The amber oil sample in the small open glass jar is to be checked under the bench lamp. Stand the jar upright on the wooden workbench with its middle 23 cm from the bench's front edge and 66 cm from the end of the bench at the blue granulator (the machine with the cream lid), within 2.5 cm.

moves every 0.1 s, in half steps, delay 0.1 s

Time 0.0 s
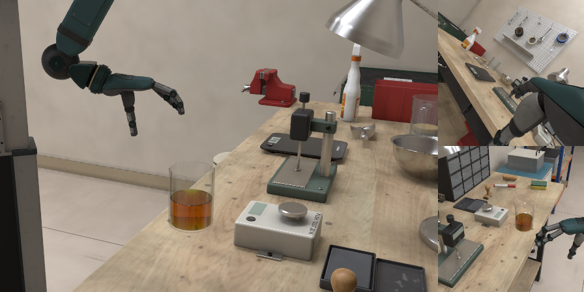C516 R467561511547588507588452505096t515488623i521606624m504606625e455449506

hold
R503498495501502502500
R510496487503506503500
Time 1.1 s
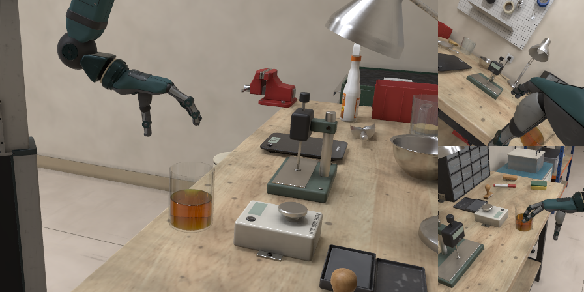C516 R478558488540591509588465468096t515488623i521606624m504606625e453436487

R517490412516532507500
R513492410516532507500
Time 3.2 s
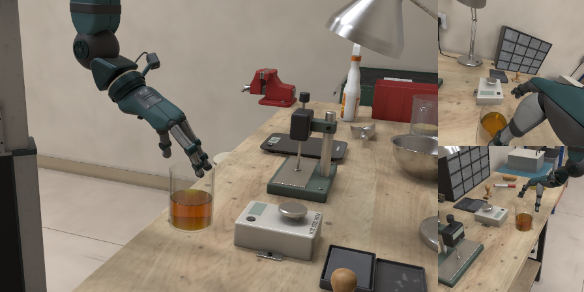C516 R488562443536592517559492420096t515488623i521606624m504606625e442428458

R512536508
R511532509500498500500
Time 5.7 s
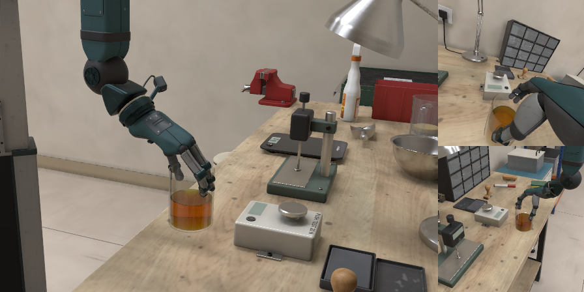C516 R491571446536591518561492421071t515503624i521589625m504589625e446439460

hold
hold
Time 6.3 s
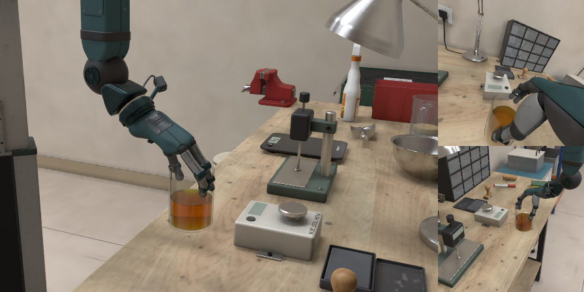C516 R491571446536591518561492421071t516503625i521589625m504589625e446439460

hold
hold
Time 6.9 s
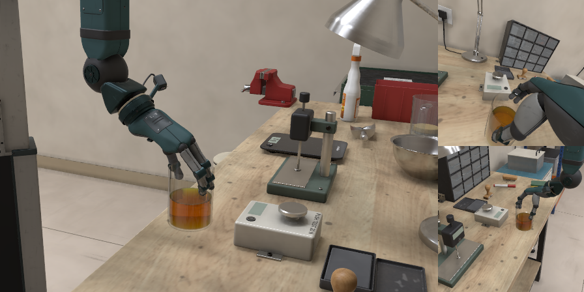C516 R491570445536591518561491421071t515503625i521589625m504589625e445438459

R504426505
R506432508500498500500
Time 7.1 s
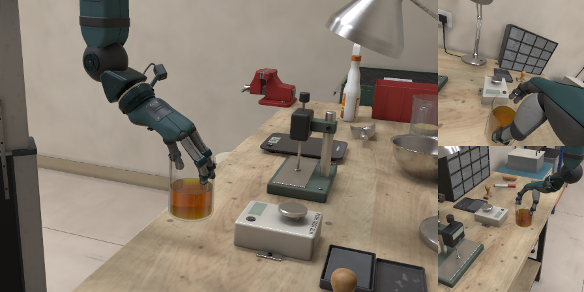C516 R491564445536591518561491421071t515503625i521589625m503589625e444432460

R511450509500496500500
R509470508
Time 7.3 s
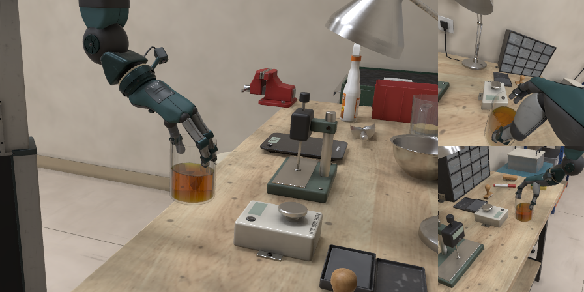C516 R492557446536591518561491422071t515503625i521589625m503589625e443425461

R505484506
hold
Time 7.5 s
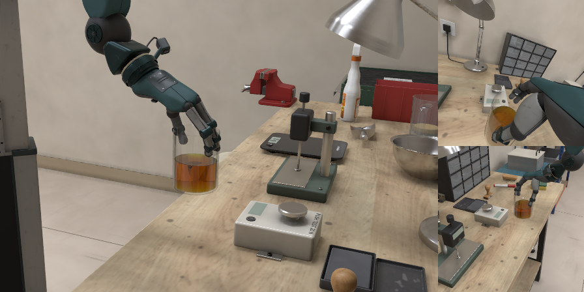C516 R493553447536591518562491422071t515503625i521589625m503589625e442422462

hold
hold
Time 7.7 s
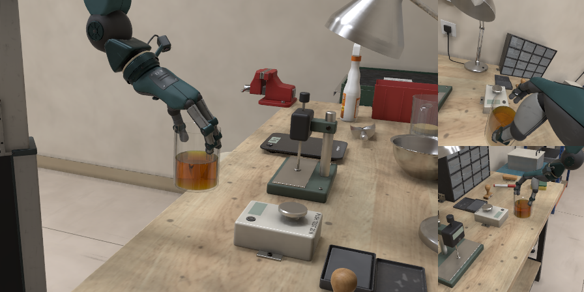C516 R493553447536591519562491422071t515503625i521589625m503589625e442422463

hold
hold
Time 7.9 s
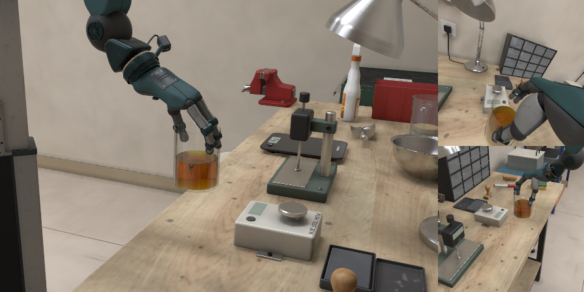C516 R493553447536591519562491422071t515503625i521589625m503589625e442422463

R498496501
hold
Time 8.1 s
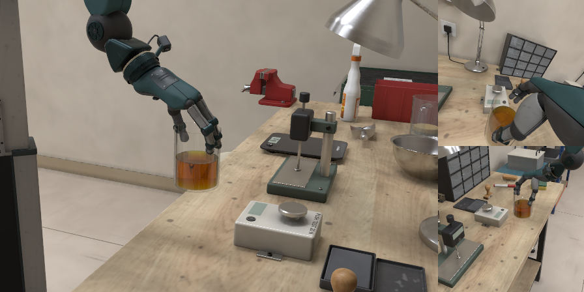C516 R493553447536591519562491422071t515503625i521589625m503589625e442422463

hold
hold
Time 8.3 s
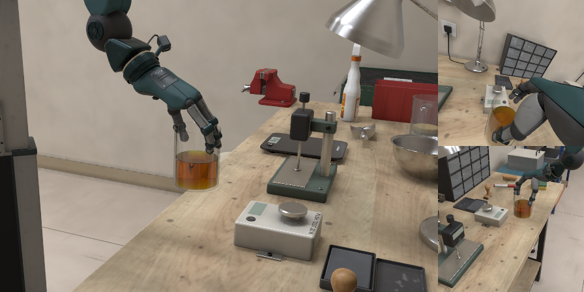C516 R493553447536591519562491422071t515503625i521589625m503589625e442421463

R508498504500498500500
R519498507500496500500
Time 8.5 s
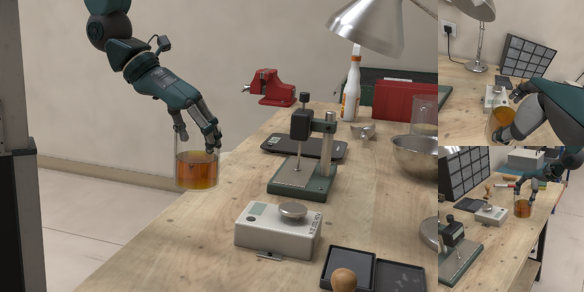C516 R493553447536591519562491422071t515503625i521589625m503589625e442421463

R537496513500494500500
R555496519500492500500
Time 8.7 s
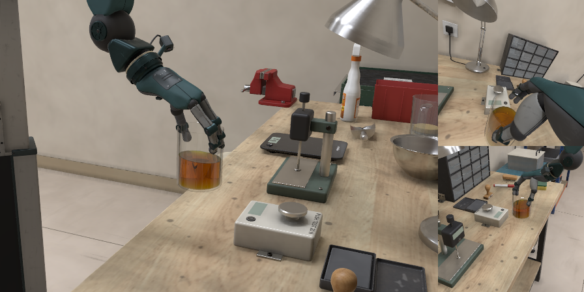C516 R495553448536591519563491423071t515503625i521589625m503589625e443422464

R577496526500488500500
R592498532500486500500
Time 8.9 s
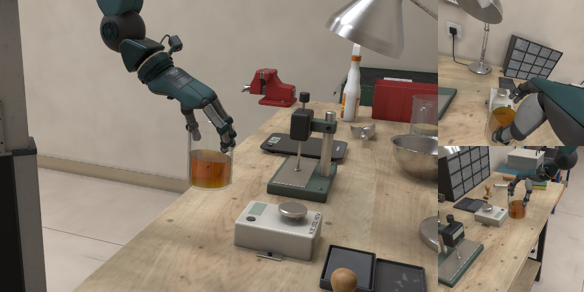C516 R501553450535591520566491425071t515503625i521589625m503589625e444423466

R599496534500486500500
R601496535500488500500
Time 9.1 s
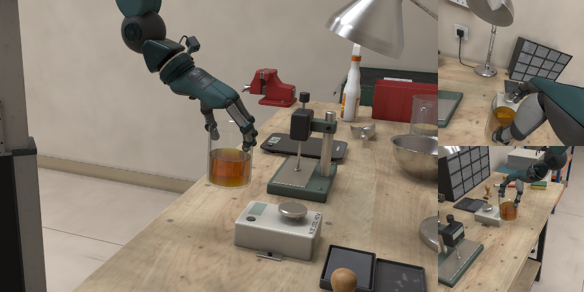C516 R510553453534592522569492428071t515503625i521589625m503589625e446425469

R601496535499488498500
R598500535500490497500
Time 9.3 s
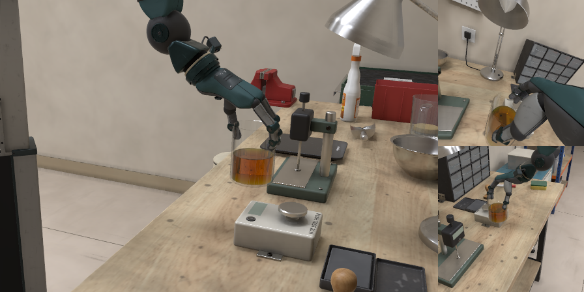C516 R521553457532592524572492432071t515503625i521589625m503589625e448428472

R581522528500492497500
R559548521499494498500
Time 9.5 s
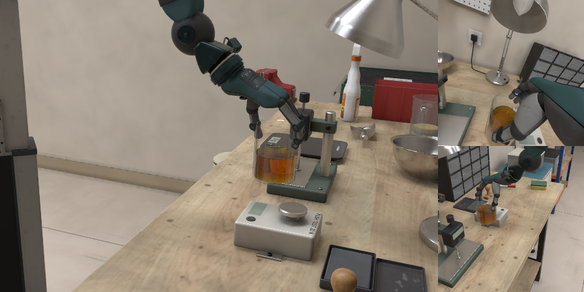C516 R532554461532591525575492435071t515503625i521589625m503589625e450432475

R530560511
R510558502
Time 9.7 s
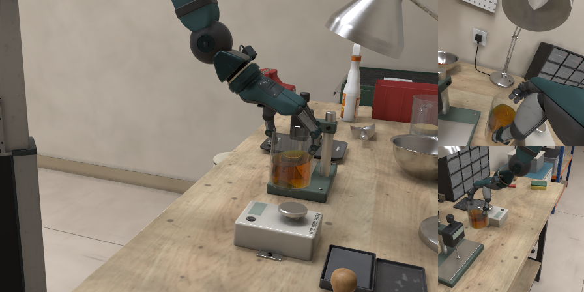C516 R538559463531592526577492437071t515503625i521589625m504589625e452440477

R497546497
R497534497
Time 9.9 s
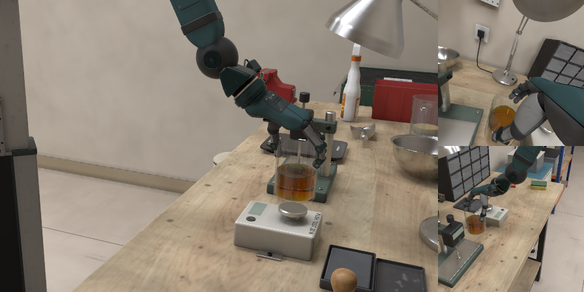C516 R540565464531592526577491437071t515503625i521589625m503589625e453447477

R497522497
R499514498500500500500
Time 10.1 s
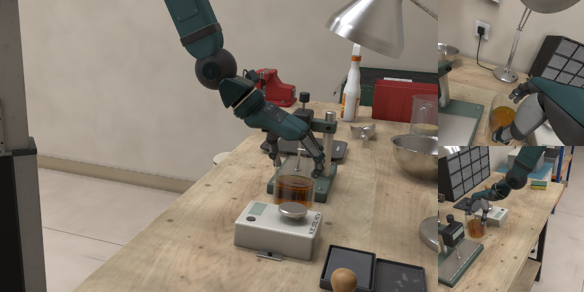C516 R540569464531591526577491437071t515503625i521589625m503589625e453451477

R499506498
hold
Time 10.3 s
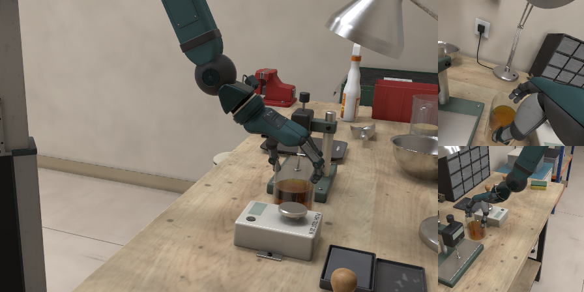C516 R540571464531591526577491437071t515503625i521589625m503589625e453453477

hold
hold
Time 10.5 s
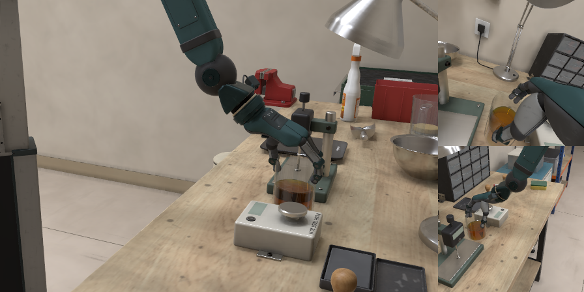C516 R540571464531591526577491437071t515503625i521589625m504589625e453453477

hold
R499502498t501530497i500482499m501489499
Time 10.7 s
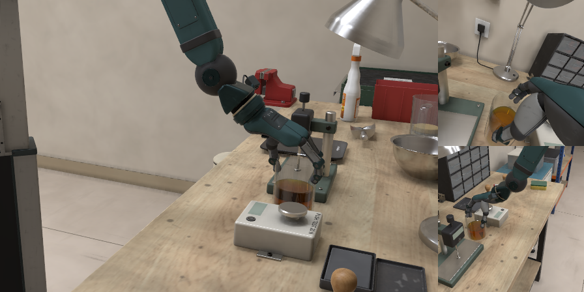C516 R540571464531591526577491437071t515503625i521589625m504589625e453453477

Rt500510500i500494500m500496500
Rt500499500i500501500m500501500
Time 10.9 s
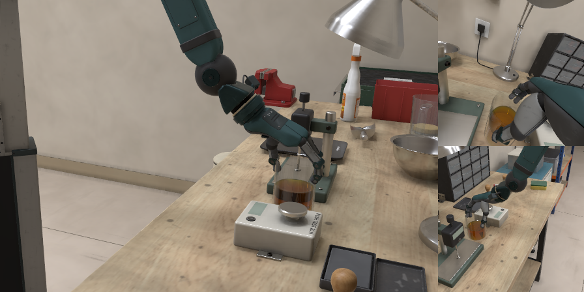C516 R540571464531591526577491437071t515503625i521589625m504589625e453453477

Rt500497500i500503500m500503500
Rt500496500i500505500m500505500
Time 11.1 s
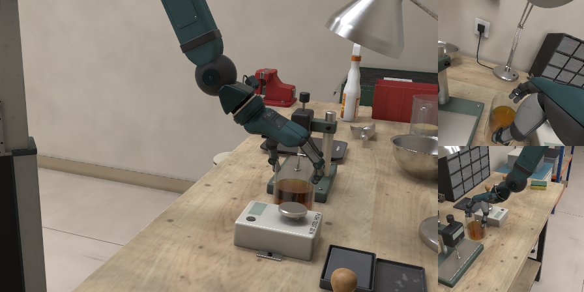C516 R540571464531591526577491437073t515501624i521590625m504590625e453453477

Rt500487499i500514500m500515500
Rt500490499i500514499
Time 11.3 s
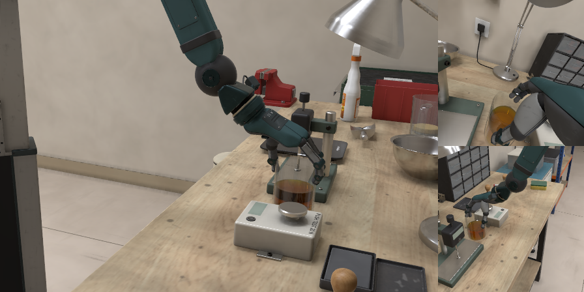C516 R540572464531591526577491437078t515499624i521593625m504592625e453453477

Rt500494499i500508499m500508500
R500500500i500499500
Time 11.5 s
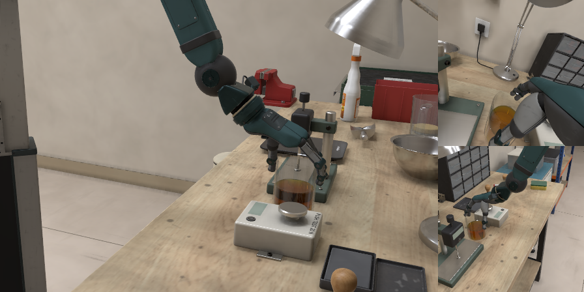C516 R540572464531591526577491437096t515490624i521604625m504603625e453453477

Ri500498501
R500498500t500498500i500501500m501502500
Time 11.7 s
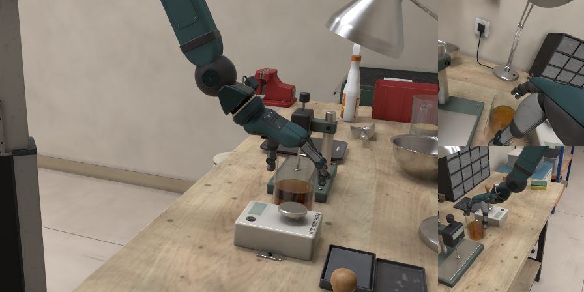C516 R540572464531591526577491437096t515490623i521605625m504604625e453453477

R497490497
R494480492500502500500
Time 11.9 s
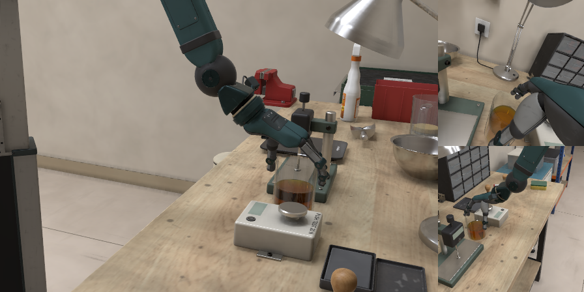C516 R540572464531591526577491437096t515489623i521604625m504604625e453453477

R488462486m500501500
R483444483500502500500
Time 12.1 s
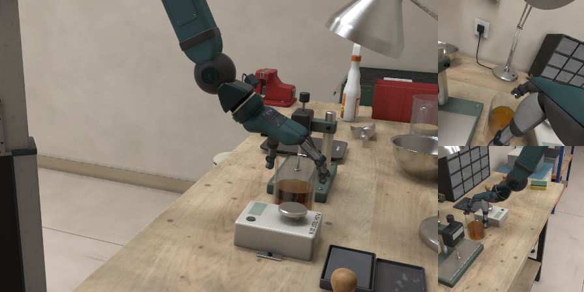C516 R539570463532591525577491437096t515488623i521605625m504606625e453451477

R476428481498504501500
R465420483
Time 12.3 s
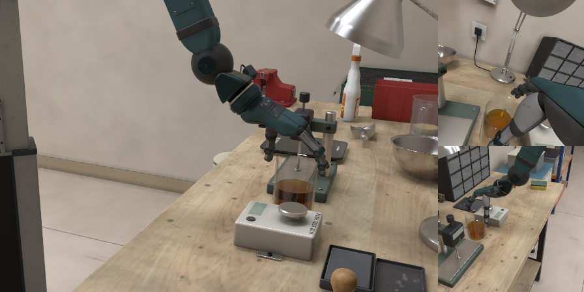C516 R538564461532591525576491436096t515488623i521605625m504606625e452445476

R447424493
R434434506
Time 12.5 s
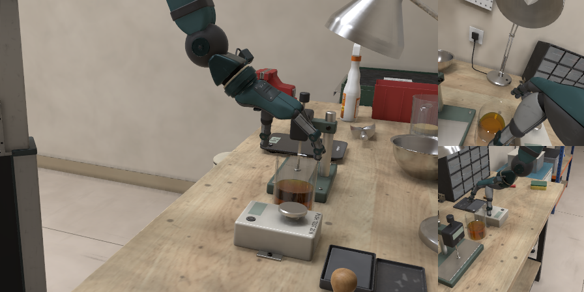C516 R533554459532592524575490435096t515488623i521605625m504606625e450431474

R434448514500500503500
R442460515
